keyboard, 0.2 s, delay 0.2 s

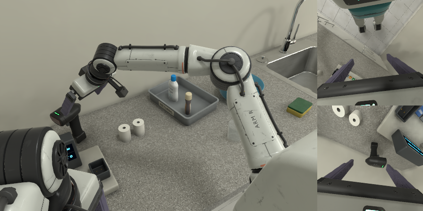R -270 499 660, -51 78 36, -59 0 -81, 128. L -126 434 141, 0 100 0, -26 0 -97, 128. Camera 708, -2 62 78, 100 3 0

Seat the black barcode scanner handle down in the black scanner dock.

R> a4 f1 s2
